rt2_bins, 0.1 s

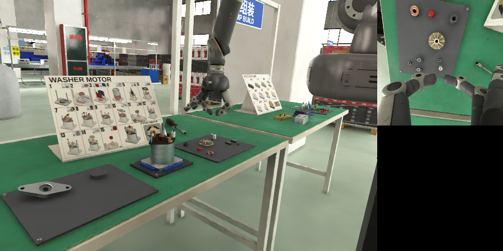R 497 -342 116, -1 1 -100, 98 -22 -1, 15, tips 0 -20 158, 30 123 158, 0 18 160, -30 124 157. Base. Camera 184 688 328, 37 -90 -24, -92 -39 5

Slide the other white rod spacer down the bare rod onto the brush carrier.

0 127 123 115 128 128 128 230 128 128 128 128 128 128 128 128 128 128 128 128 128 128 128
